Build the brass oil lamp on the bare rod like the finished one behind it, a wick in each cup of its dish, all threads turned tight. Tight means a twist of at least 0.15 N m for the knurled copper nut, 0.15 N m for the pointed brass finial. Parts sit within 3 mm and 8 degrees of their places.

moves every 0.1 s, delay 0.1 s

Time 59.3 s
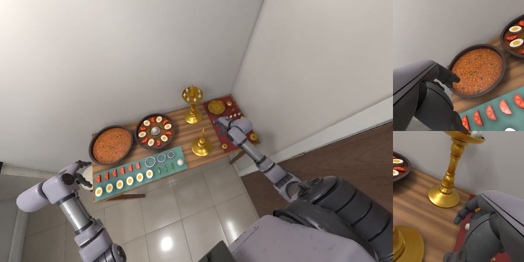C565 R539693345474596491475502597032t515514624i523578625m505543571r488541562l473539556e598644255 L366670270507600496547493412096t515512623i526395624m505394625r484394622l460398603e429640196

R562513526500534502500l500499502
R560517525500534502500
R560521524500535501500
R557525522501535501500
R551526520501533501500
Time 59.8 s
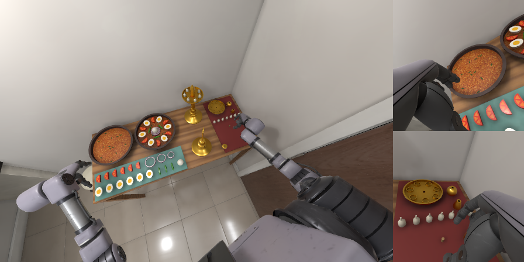C565 R571700360469595509538504593033t515513624i523579625m505543574r489540566l473537560e610637259 L366670270507600496547493412096t515512623i526395624m505394625r484394622l460398603e429640196

R535522513501524500500
R523517508501517500500
R511510502
R503504500500503499500
hold
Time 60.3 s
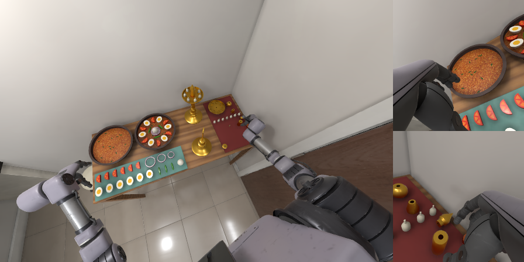C565 R589710367473594522570503571033t515513624i523579625m505543574r489540566l473537560e605639263 L366670270506600496547493412096t515512623i526395624m505394625r484394622l460398603e429640196

hold
R494507504t500502500i500499500
R489515508t500505500i499495500
R488518508
R492518505t500504500i499495500
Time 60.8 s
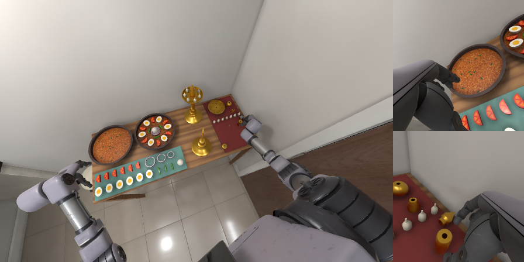C565 R586714369474594522571503571029t515516624i523576625m505543574r489540566l473537560e597642265 L366670270506600496547493412096t515512623i526395624m505394625r484394622l460398603e429640196

R497516502t500503500i499496500
R498513501t500503500i499496500
R499507500t500503500i499496500
Rt500503500i499496500
Rt500504500i499496500
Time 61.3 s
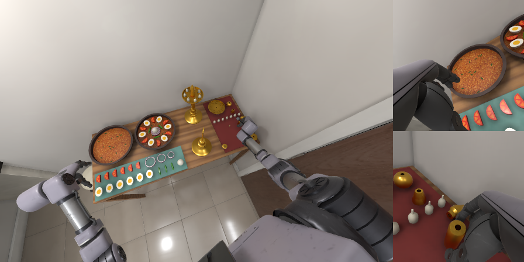C565 R584721370474594522571503571021t515521624i523570625m505543574r489540566l473537560e592644267 L366670270506600496547493412096t515512623i526395624m505394625r484394622l460398603e429640196

Ri499496500
Rt500504500i499496500
Rt500503500i499495500
Rt500504500i500501500
Rt500504500i500501500
